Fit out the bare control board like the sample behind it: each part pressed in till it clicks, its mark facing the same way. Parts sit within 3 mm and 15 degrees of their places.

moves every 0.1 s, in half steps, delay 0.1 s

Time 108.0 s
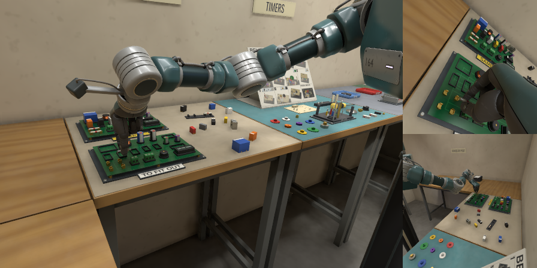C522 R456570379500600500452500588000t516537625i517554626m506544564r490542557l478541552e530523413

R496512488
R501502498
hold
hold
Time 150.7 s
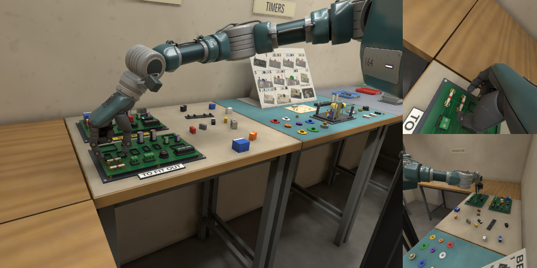C522 R451571382506600503415507448025t515519625i515575626m507543575r490540566l478539559e530508450

hold
hold
R503506499
R503514499
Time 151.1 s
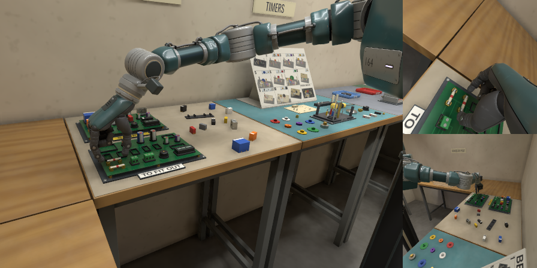C522 R451571382506600503416506446025t515519625i515575626m507543575r490540566l478539559e530509450

R503518499
R502512497
R502506497
hold
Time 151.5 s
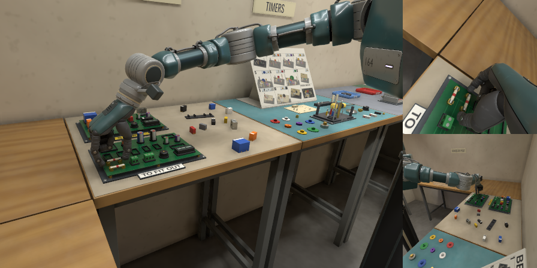C522 R451574382506600503416506446025t515519625i515575626m507543575r490540566l478539559e530510449

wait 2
Rt500508500i500494500
hold
Ri500494500
Rt500505499i500495499
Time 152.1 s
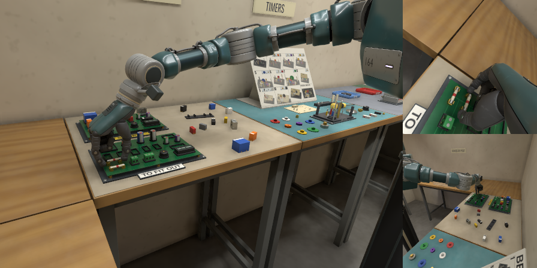C522 R451574382506600503416506447019t515523625i515572626m507543575r490540566l478539559e530510449

Rt501509498i501491498m500500498r500500498l500500499
Rt501510497i501491497m500500497r500500497l501500497
Rt500513497i501488497m500500497
Rt500508498i501492498m500500497r500500497
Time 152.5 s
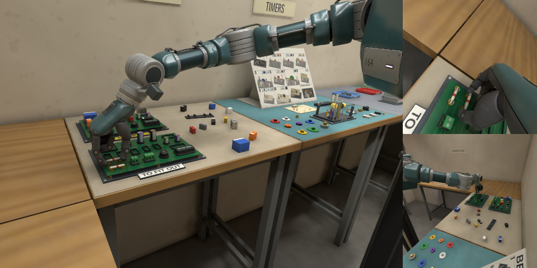C522 R451574382506600503416506447014t516527624i516569625m507543572r490540564l479539558e530510449

Ri500494499m500500497r500501498l500501498
Rt500506499i500496500
Rt500507498i500495499m500500498
Rt501508498i501494499r500501499l500500499
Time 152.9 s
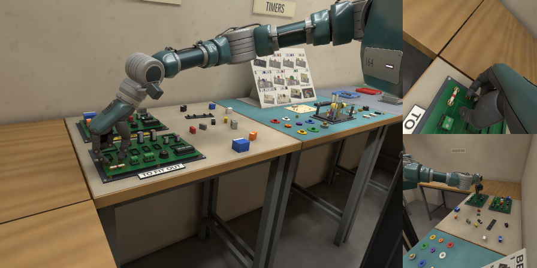C522 R451573382505600502416506446010t515529624i516564624m507543569r490541561l479540555e530510449

Rt501510497i501493498m500501498r500501498
Rt501511497i501492498l500500499
Rt501512497i501491498m500501498
Rt501513496i501490497r499500498l500501499
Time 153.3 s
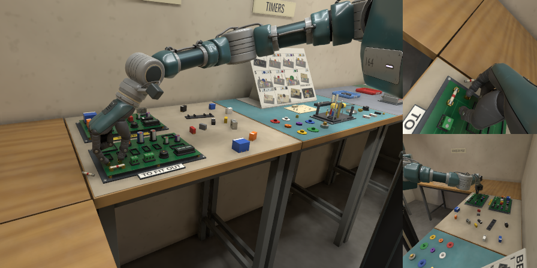C522 R451573382505600502416506446010t515529624i516564624m507544567r490542560l478540554e530510449

R501500498500500500500t501514496i502488497m500500498l500501498
Rt501515495i502487496r500501498
Rt501517495m500500498
Rt501518495i502486495r500501499
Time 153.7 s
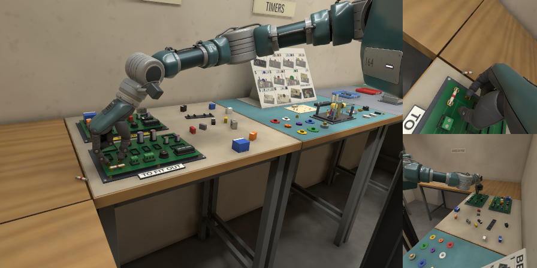C522 R451573382505600502416505446010t515528624i516563625m507544565r490542558l478541552e530510449

hold
hold
Rt501518494i502485495m500500499r500500499l500501499
hold
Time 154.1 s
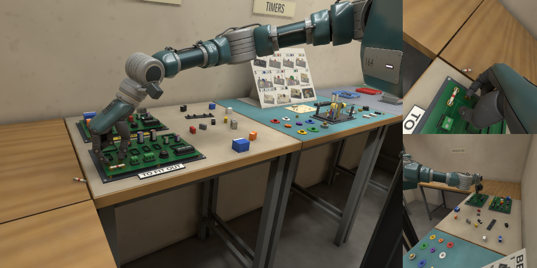C522 R451573382505600502416506447010t515529624i516563625m507545564r490543557l478542552e530510449

Rl500500499
Rt501513496i501490497m500500501r500500501l501499501
Rt500500499i500502500m499500506r500499504l501498505
Rt500491500i500511501r500498508l501498507
Rt499489500i499513501m500499509
R502498497t500489501i499513501r500499505l500499504
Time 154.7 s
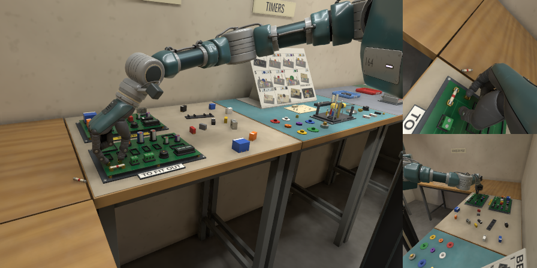C522 R451574382505600502416506446016t515525624i516569625m506544569r490541562l479540557e530510449

Rt500495500i499505500m500499504
Rt500499500i500501500m500500502r500500502
Ri500499500
hold
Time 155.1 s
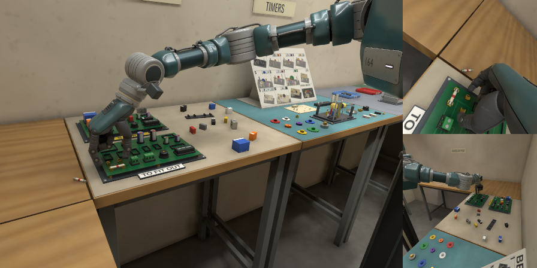C522 R451573382505600502416506446027t515518624i515576625m506543574r490540566l478539559e530510449

Ri500499500
R503496499
R504492501503500499500
R504482501
R504476498
R502480497
